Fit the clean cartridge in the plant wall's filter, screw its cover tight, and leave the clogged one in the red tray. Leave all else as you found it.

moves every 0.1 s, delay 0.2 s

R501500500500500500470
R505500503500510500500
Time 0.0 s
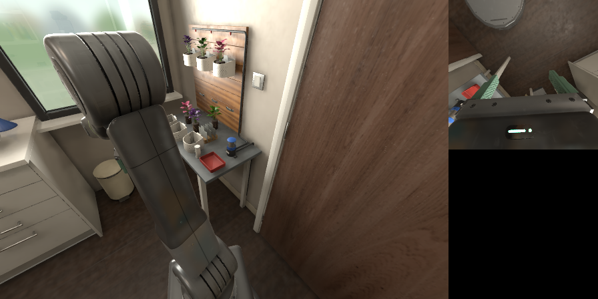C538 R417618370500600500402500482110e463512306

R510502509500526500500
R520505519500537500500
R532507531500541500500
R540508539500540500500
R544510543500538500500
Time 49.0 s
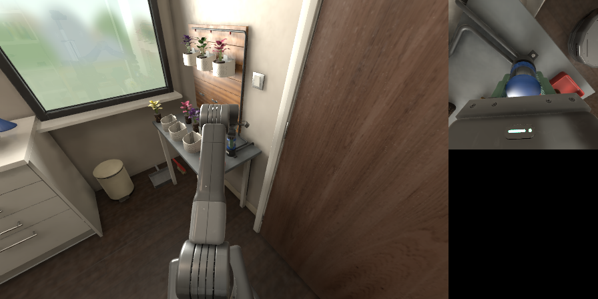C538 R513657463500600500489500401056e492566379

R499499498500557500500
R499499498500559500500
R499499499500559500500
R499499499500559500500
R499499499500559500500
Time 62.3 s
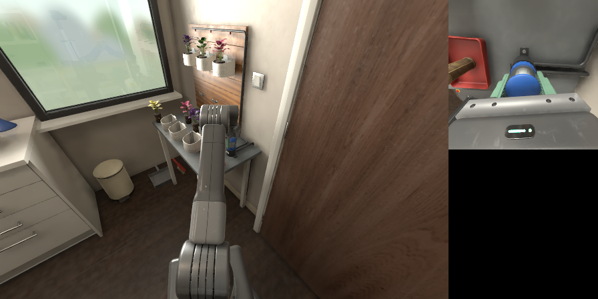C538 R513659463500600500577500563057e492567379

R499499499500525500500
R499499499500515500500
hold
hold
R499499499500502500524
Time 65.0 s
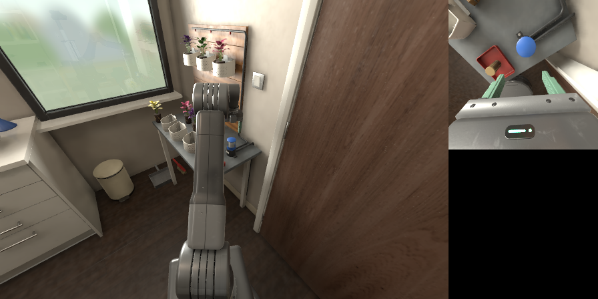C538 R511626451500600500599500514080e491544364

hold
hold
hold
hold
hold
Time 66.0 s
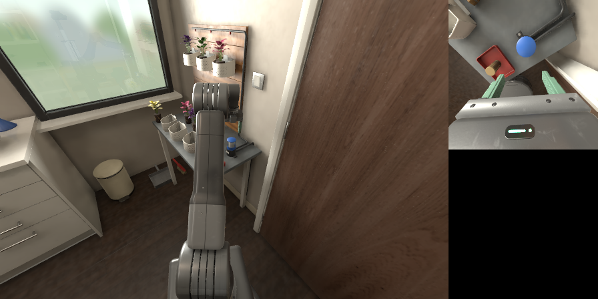C538 R511626451500600500599500514080e491544364

done
